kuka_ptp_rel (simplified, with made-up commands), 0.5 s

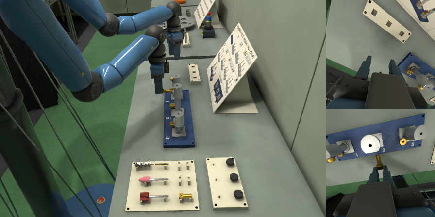R joints -35 15 93 0 -108 50, 442 38 147, 0 -1 -100, -26 -97 1, 16. L joints 15 31 66 0 -98 -8, 601 357 141, 0 0 -100, 13 -99 0, 52. Torso joints 837. Base. Camera 256 -886 707, 17 80 -57, 97 -24 -5

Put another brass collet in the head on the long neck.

R: PTP_REL {A1 0.14, A2 2.02, A3 -2.49, A4 -0.07, A5 0.43, A6 -0.16}
R: GRIP(0.0)
L: PTP_REL {A1 0.16, A2 0.06, A3 -0.19, A4 0.08, A5 0.11, A6 -0.15}
